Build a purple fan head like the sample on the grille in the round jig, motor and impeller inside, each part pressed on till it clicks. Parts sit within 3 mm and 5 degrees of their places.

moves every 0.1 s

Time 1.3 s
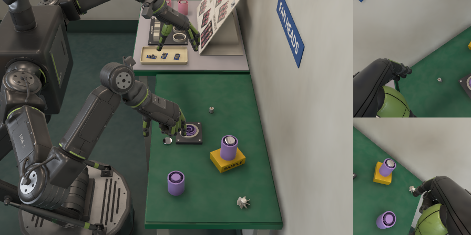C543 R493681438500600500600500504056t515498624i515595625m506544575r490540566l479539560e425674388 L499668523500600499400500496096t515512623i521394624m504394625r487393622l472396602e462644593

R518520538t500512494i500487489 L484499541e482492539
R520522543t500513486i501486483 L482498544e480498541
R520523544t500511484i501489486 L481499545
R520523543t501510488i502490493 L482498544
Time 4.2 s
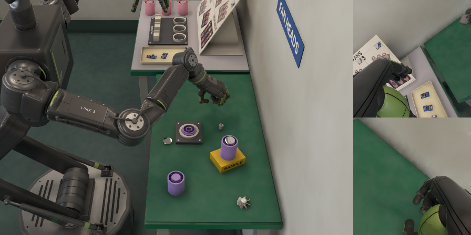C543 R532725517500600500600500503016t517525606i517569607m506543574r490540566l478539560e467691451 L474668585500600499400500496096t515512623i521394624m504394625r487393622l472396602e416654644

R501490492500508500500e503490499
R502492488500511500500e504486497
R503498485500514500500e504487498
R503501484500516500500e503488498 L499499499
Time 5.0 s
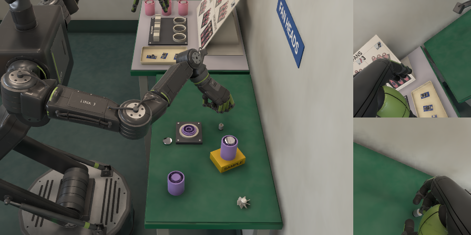C543 R535724506500600500593500463016t517525606i517569607m506543574r490540566l478539560e470681450 L474668586500600499400500496096t515512623i521394624m504394625r487393622l472396602e416654644

R504500484499517500500e502492506
R503501484500516500500e502493505
R503500484500516500500e502492505
R503500484500516500500e502493506
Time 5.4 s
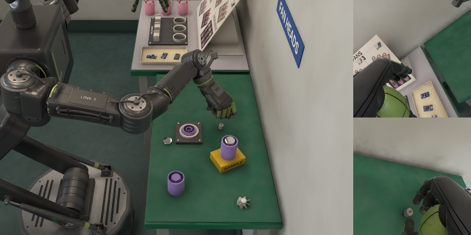C543 R536725500500600500581500441016t517525606i517569607m506543574r490540566l478539560e471677451 L474668586500600499400500496096t515512623i521394624m504394625r487393622l472396602e416654644

R503500486500514499500e501497505
R502500489500511500500e500500505
R501500492500508500500
R500499495500505500500
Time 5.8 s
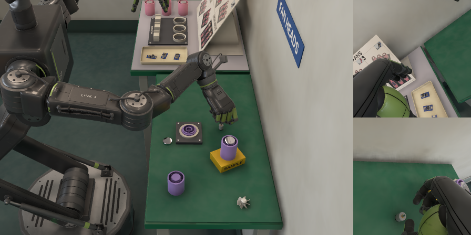C543 R538725495500600500569500428016t517525606i517569607m506543574r490540566l478539560e471676453 L474668585500600499400500496096t515512623i521394624m504394625r487393622l472396602e416654644

R499500498
hold
hold
R498504500
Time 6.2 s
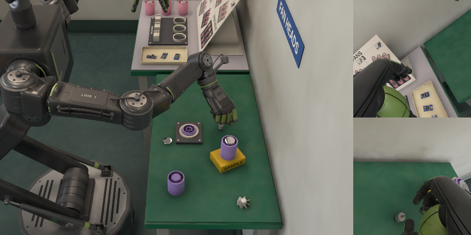C543 R538725495500600500568500427016t517525606i517569607m506543574r490540566l478539560e471677454 L474668586500600499400500496096t515512623i521394624m504394625r487393622l472396602e416654644

R498510501500499500500
R498513501
R499512500
R499512499
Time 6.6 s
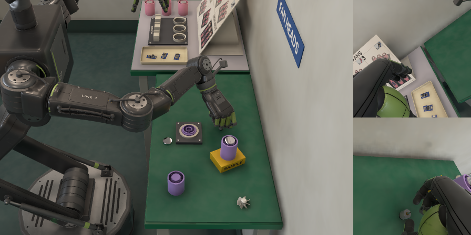C543 R538731495500600500569500427016t517525606i517569607m506543574r490540566l478539560e471679454 L474668586500600499400500496096t515512623i521394624m504394625r487393622l472396602e416654644

R499511499
R499507499
hold
hold
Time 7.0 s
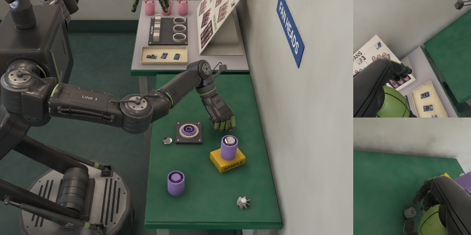C543 R538734495500600500569500427016t517525606i517569607m506543574r490540566l478539560e470681454 L474668586500600499400500496096t515512623i521394624m504394625r487393622l472396602e416654644

hold
Rt500505500i500495500
R500500499
hold
Ri500495500
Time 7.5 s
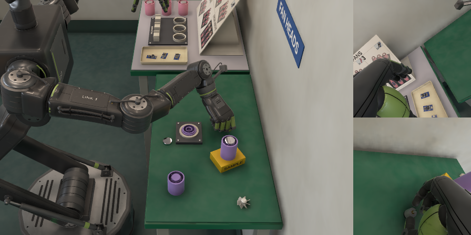C543 R538734495500600500569500427009t517529606i518564608m506543574r490540566l478539560e470681455 L474668586500600499400500496096t515512623i521394624m504394625r487393622l472396602e416654644

R499499499t500501500i500495500
Rt500497500i501495500
Ri501495500
Ri501495500
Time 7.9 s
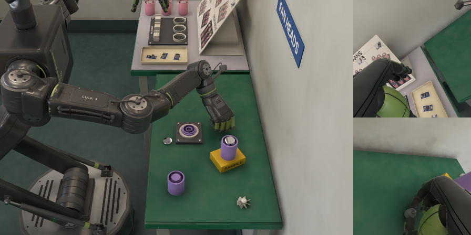C543 R538734495500600500569500427008t517527606i519559608m506543574r490540566l478539560e470681455 L474668586500600499400500496096t515512623i521394624m504394625r487393622l472396602e416654644

Ri500495500
Ri500495500
Ri500495500
Rt500502499i500498498
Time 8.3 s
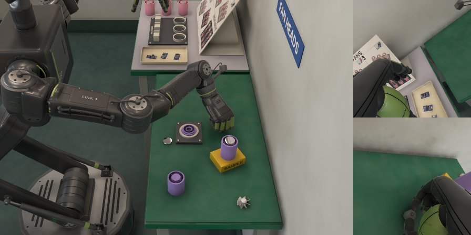C543 R538734495500600500569500427007t517526606i519554609m506543574r490540566l478539560e470681455 L474668586500600499400500496096t515512623i521394624m504394625r487393622l472396602e416654644

R499497499t501506498i501496497m500500498r500500498l500500498
R498488499500499500500t501509497i502494495m500500497r500500497l501500497
R496477499500497500500m500500497
R490474497500492500500t500505498m500500497r500500497l501501497
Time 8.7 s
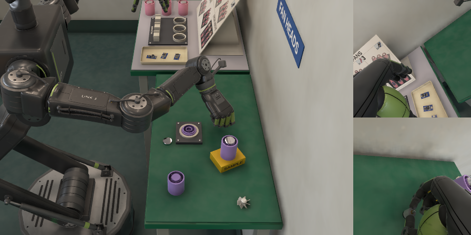C543 R537728495500600500571500430004t518531606i520557609m506543571r490540563l479539557e471678453 L474668586500600499400500496096t515512623i521394624m504394625r487393622l472396602e416654644

R484478496500487500500m500500497r500500497
R481484494500484500500m500500497l501500498
R480490494500483500500m500500497r500500497l500500498
R480495495500483500500
